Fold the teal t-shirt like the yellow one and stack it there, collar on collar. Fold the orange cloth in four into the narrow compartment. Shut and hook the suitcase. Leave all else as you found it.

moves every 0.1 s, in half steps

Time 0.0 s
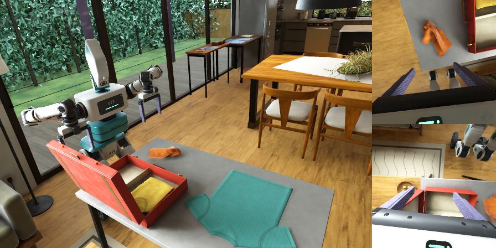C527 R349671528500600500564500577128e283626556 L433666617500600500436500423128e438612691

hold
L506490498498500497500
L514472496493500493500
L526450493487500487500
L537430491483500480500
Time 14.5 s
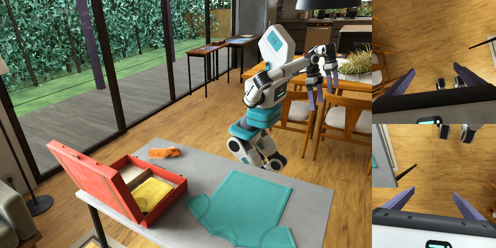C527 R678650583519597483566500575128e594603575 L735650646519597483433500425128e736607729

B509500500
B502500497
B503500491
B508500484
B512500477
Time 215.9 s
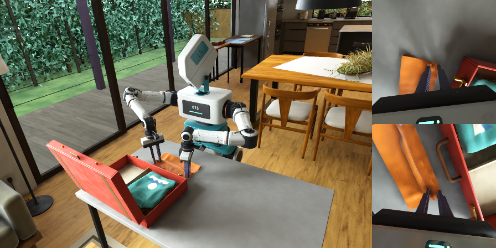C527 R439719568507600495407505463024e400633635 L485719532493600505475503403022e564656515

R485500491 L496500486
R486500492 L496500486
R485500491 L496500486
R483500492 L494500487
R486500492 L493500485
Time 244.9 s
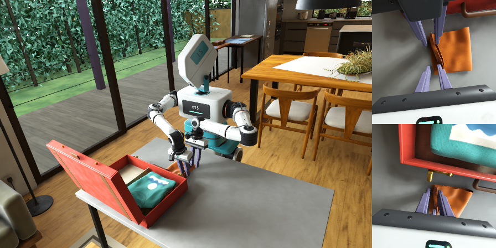C527 R484719534512598517417500556026e444646590 L496719552487598485418498557024e564652515

R521496484 L521496484
R519492486497500499500 L519492486499498498500
R518486487496500498500 L517486489
R512478490 L514478491499500498500
R508478495499500498500 L509478492499500498500
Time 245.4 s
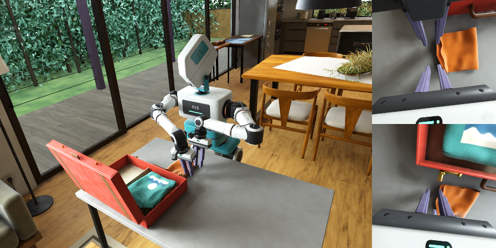C527 R489715531514598515418503557026e448645589 L502716548488598484417499556024e570650515

R505488497
L500498500499500498500
hold
hold
hold
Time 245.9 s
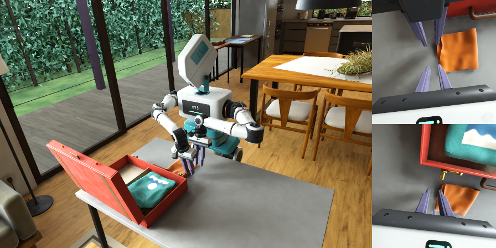C527 R489714531514598515418503557026e449645589 L502714548489598483417500556024e570650515

R495496503500500500512 L511492491500500500494
R490492506 L523482483
R486486509 L533472474502500499494
R484484512 L538464467
R479484516502502499500 L538458462502500499494
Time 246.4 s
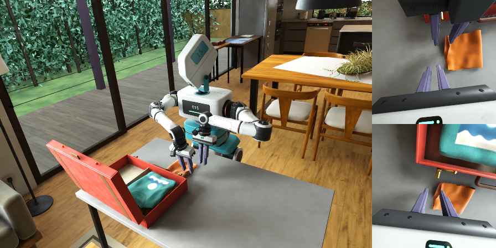C527 R486711532514598515418503557038e445643591 L509709542489598484417500556018e581648517

R478486518 L532456461500500500500
R477492519500500500500 L519456455498498504500
R477496519 L507456451494500506500
R475498520498500501500 L494456442490502511496
R476500522497500499500 L486458433486502516500
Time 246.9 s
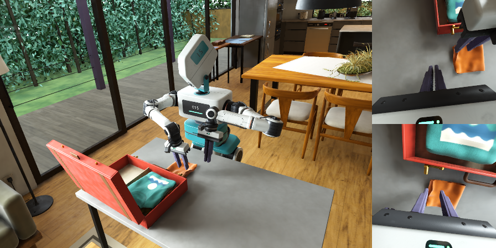C527 R480709538514598514418504557038e435640595 L513696529484597481418498557007e594646521

R478502525497500499500 L478460427484502520497e530496514
R479502527496500500500 L470460427482502521500e526496512
R479500527495500503500 L467462429482502521500
R479500527495500503500 L465464430482502521500
R480502529494500502500 L464468435482504521500
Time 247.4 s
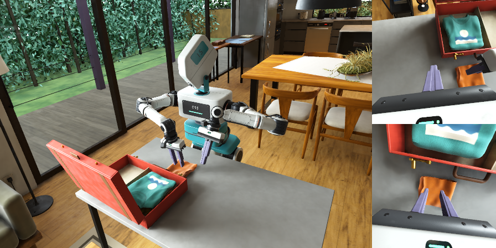C527 R474709545513599509418506557038e424638602 L505685509466588466420492560000e601646523

R480502529494502502500 L462468439481504519500
R482502528494502502500 L463468441479502520500
R485502528492500503500 L462470439479502520500
R484504531490500504500 L462472439479504520500
R485508533490500504500 L459472438479504520500
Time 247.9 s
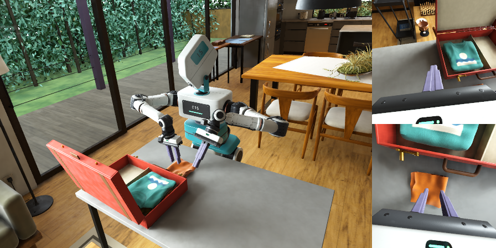C527 R469710553511599501418509557038e415636611 L495677492450572453424489564000e601648523

R489514531492500505500 L459474438478504521500
R491518527492500505500 L457476439477504519500e499506498
R493518519 L461478442478502518500
R495518510497500499500 L464480450480502517500
R497518507 L473488460485504514500
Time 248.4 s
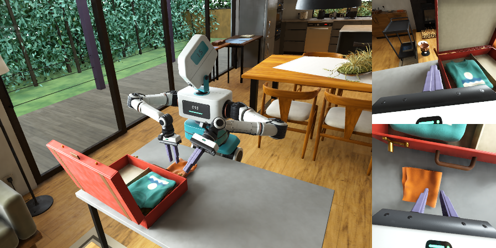C527 R466715559508599494418510556038e409636617 L484671476437552442428490569000e600651522

R499516503 L480492472489502509500
L490496485493500504500
R500502500
hold
hold
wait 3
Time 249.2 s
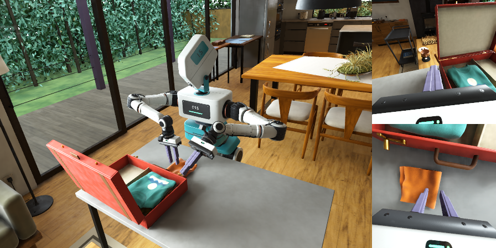C527 R466717560509599494418510556038e409637617 L482669472435546440429491570000e599652522

R499498498
hold
hold
hold
R499508503501498502500
R496514505502498503500
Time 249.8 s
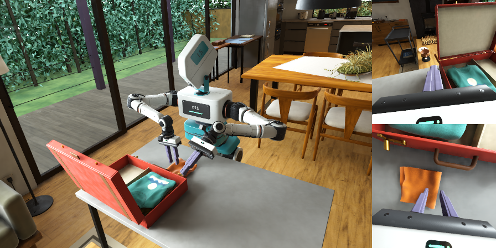C527 R466717560508600494418510556038e409637617 L482669472435546440429491570000e599652522

R495516503
R497516502
R498514501
R498510501
hold
